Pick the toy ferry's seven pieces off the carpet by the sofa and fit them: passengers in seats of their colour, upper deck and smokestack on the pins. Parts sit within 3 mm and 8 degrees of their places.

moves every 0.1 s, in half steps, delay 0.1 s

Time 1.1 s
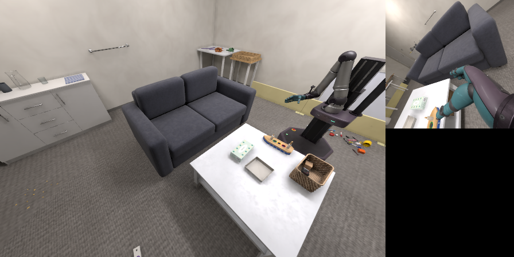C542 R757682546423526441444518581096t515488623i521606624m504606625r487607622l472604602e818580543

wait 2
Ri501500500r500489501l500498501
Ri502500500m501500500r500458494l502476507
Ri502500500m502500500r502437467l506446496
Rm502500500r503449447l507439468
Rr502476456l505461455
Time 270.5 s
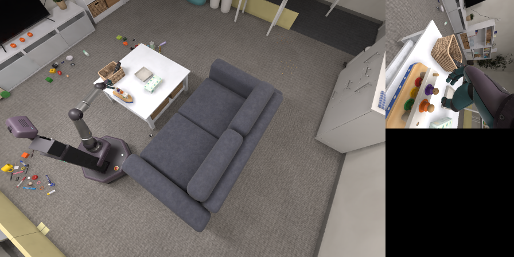C567 R292859520547582533439503579040t515519624i524575626m506575625r490540566l479539560e271795399

hold
hold
hold
R522520471496498505500t500495500i500505500m500505500
R542542440493494508500
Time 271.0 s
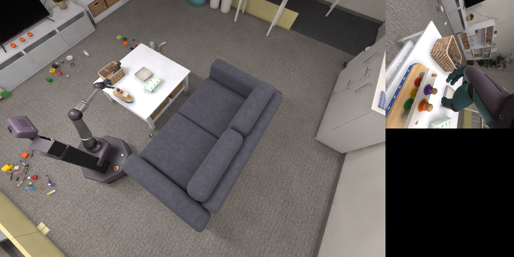C567 R292857520547582533439503579041t515519624i524575626m506575625r490540566l479539560e270794398

R556554402488490511500
R552550382486484512500m500501500
R548550375483484514500
R546556374481484515500
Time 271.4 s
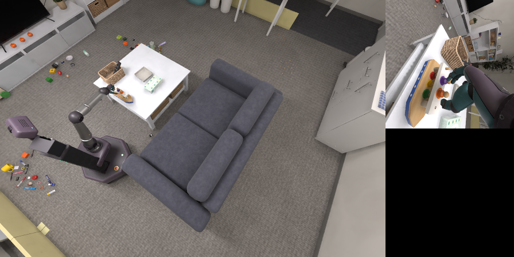C567 R300866504540587530434505575050t515514624i524579626m506580625r490540566l479539560e275792391

R547568378480486517500
R547576383478488516500
R546584389478488516500
R544588392478490516500e525506508
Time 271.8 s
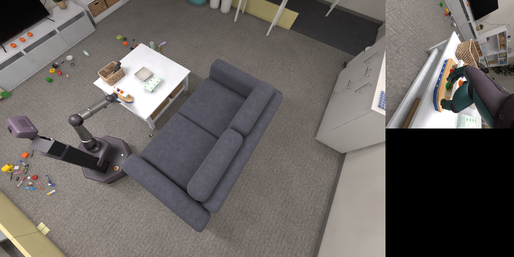C567 R307877484530593523428507569050t515514624i524579626m506580625r490540566l479539560e278791384

R542592394478490518500
R540594393478492518500
R538596394476492516500
R537598396477492514500
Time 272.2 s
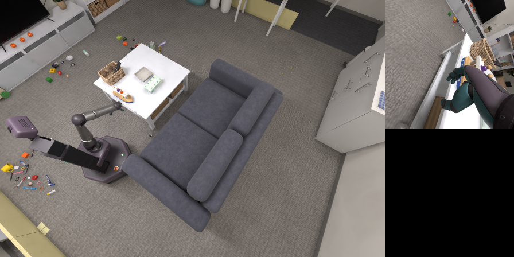C567 R314893467520597512423508564050t515514624i524579626m506580625r490540566l479539560e283792385

R537600403479492512500
R541606410482494511500
R547612425489500509500
R553618437494504506500
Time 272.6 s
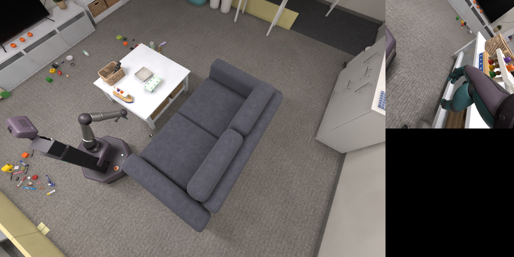C567 R320910450513599502420509560050t515514624i524579626m506580625r490540566l479539560e291796389

R558624449501510503500
R564626457506512502500
R565628462508514501500
R566626464511516499500e603582505
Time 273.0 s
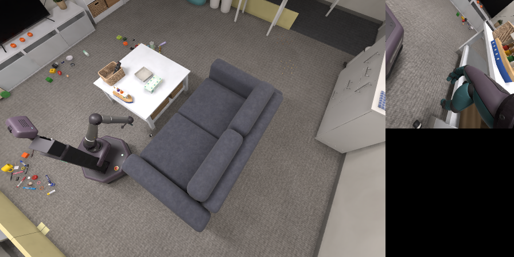C567 R330931442510599501423507564050t515514624i524579626m506580625r490540566l479539560e306804394

R566626464511516497500
R566626464511516497500
R566626464511516497500
R566626464513518498500
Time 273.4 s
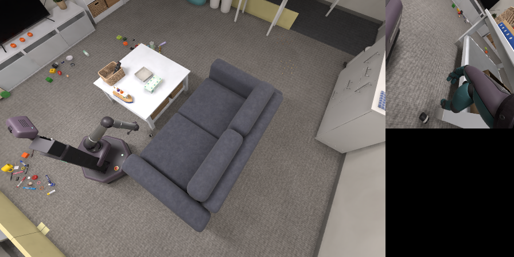C567 R341952437511599506429503570050t515514624i524579626m506580625r490540566l479539560e324819394

R567626467514518496500
R567628467512518495500e581622456
R569626474510516495500e568626465
R570624484508518496500e555630478
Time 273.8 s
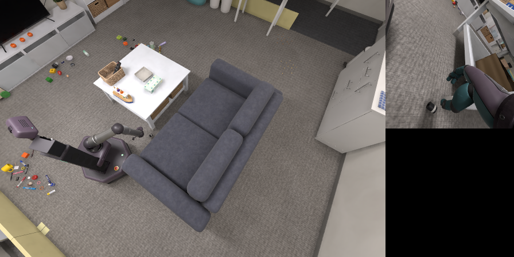C567 R352973431513598512437499577050t515514624i524579626m506580625r490540566l479539560e339837387

R571616514503516499500
R566606542497514501500
R553592552496510501500
R536578545494506500500
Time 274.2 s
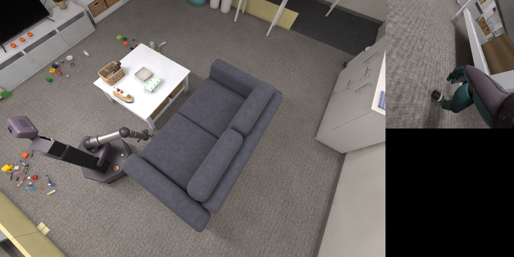C567 R364993434514598512443498582050t515514624i524579626m506580625r490540566l479539560e347858387

R518550529496504499500
R508524515
R503506505
hold
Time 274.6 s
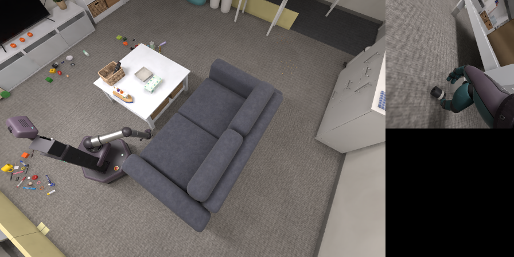C567 R367999438514599509445500584050t515514624i524579626m506580625r490540566l479539560e346870393

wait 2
R503520503500498500500t500503500i500499500m500499500
R508544507t500509499i500496499m500496499r500500499l500500499
R510568507501496498500t500503500i500498500m500498500r499500500l501500500
R512572508t500509499i500495499m500495499r500500498l500500499
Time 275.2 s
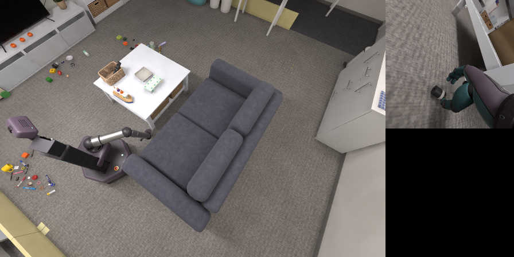C567 R368999439514599509445500583046t515517624i524578625m506578625r490540566l479539559e346873393

R508564507t500501500i500499500m500499500r500500501l500500501e493576510
R507550504t500508499i500496499m500496499r500500499l500501499e491558510
R503530503t500495501i500501501m500500501r500500501l500500501
Rt500495501
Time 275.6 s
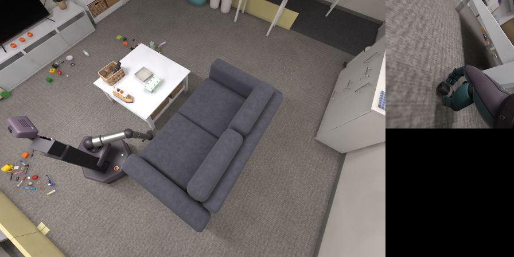C567 R369999440514599510444500583036t515523623i524575625m506575625r490540565l478539559e345886395

hold
Rt500504500i500494500m500495500
Rt500505500
Rt500505500i500494500m500494500
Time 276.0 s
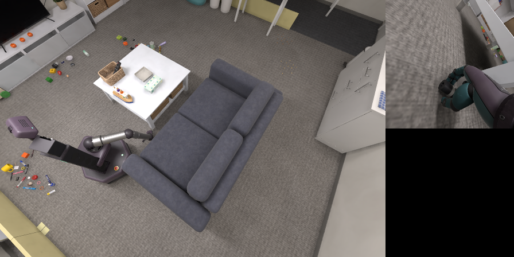C567 R370999440515598510444500583036t515521624i524573626m506572625r490540566l478539560e345888395

Rt500504500i500494500m500495500
Rt500504500i500494500m500495500
Rt500499500i500496500m500499500
Rt500507499i499497499m500497499r500500499l501500499
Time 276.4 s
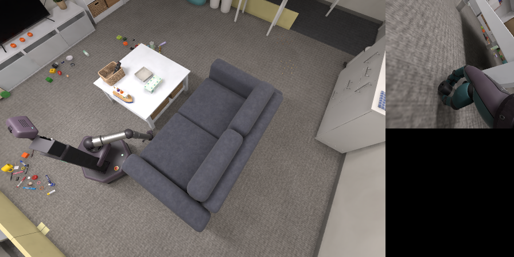C567 R370999440515598510444500583029t515524625i524567626m506568626r490540566l478539560e345888395

Rt501515496i499494498m500494497r500500497l501500497
Rt502521494i499492497m500492496
Rr500500497l501500497
Ri499490497m499490497r500500497l501501497
